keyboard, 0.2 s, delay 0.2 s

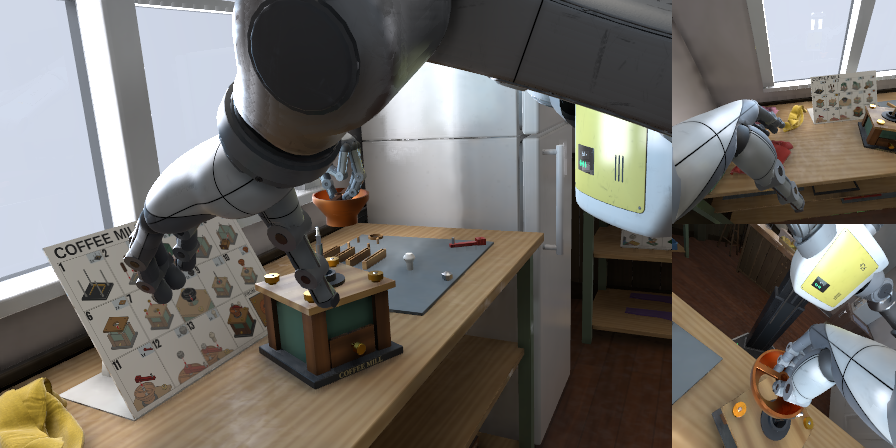R -7 189 1069, 1 100 1, 92 0 -40, 11, tips 16 36 133, 26 61 135, 6 66 136, -12 47 60. L -75 131 425, 8 86 51, 94 10 -32, 104, tips 9 10 133, 25 -112 135, 6 -113 135, -11 -113 131. Base. Camera 473, -2 23 97, 100 8 0

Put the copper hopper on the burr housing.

R> a15 r2 s24 e11 x11 thumb -1 0 0
